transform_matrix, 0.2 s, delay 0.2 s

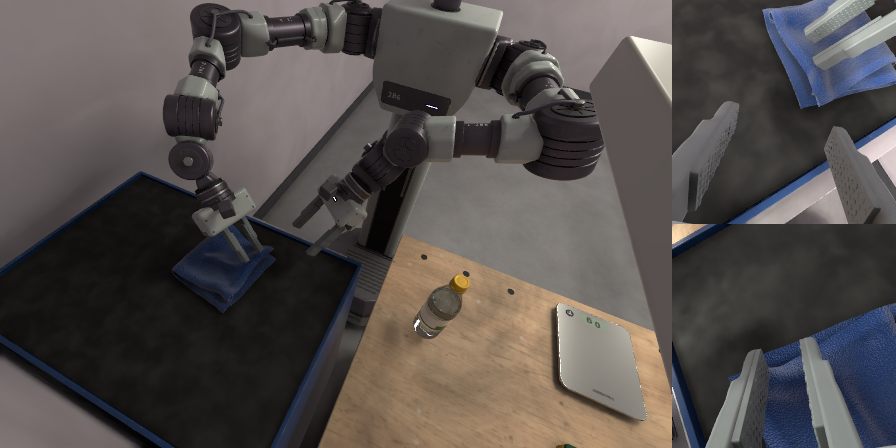R 650 -173 58, 18 62 -77, 96 -28 0, 26. L 579 -88 94, 54 -45 -71, -64 -77 0, 70. Camera 934 97 613, -62 -21 -76, -41 91 9
right matrix: 0.213 0.960 0.181 0.650 0.737 -0.280 0.616 -0.173 0.642 0.003 -0.767 0.058; gripper: 0.026
left matrix: 0.540 -0.642 0.545 0.579 -0.454 -0.767 -0.453 -0.088 0.708 -0.003 -0.706 0.094; gripper: 0.070

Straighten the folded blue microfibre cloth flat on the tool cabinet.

right matrix: 0.214 0.960 0.180 0.643 0.736 -0.280 0.616 -0.178 0.642 0.000 -0.767 0.026
left matrix: 0.543 -0.641 0.543 0.579 -0.454 -0.768 -0.452 -0.089 0.707 -0.001 -0.707 0.094
